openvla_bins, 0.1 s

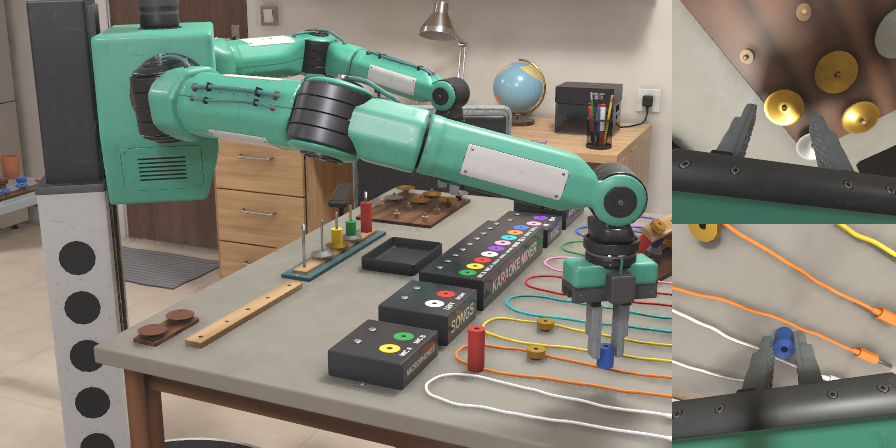R 357 163 1253, 3 96 27, 99 -6 11, 21. L 256 -88 2158, 2 96 27, -30 -26 92, 56. Base. Camera 569, -2 -96 -27

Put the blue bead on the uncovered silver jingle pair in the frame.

118 118 139 128 128 128 25 128 128 128 128 128 128 129 128 128 128
